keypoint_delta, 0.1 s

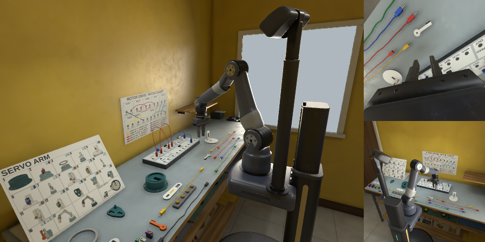R 116 471 1308, 0 100 -1, -78 -1 -62, 30. Base. Camera 606, -1 27 96, 100 3 0

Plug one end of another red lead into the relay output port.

R509513509522497458511497475 B500500500
